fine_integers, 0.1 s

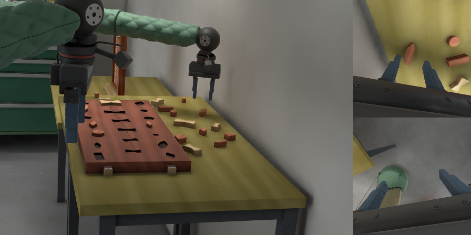R 494 -464 234, 0 0 -100, 0 -100 0, 110. L 838 572 41, 0 -1 -100, -97 22 0, 47. Base. Camera 605 -1499 568, 7 96 -28, 100 -5 8
49361,-46403,23406,31410,-2,23,11000,83843,57238,4140,19530,-24544,69,4732,0,0,0

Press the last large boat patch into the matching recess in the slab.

49331,-46414,23376,31410,-3,28,11000,84436,57841,3703,19308,-24812,88,4732,2,-5,-2
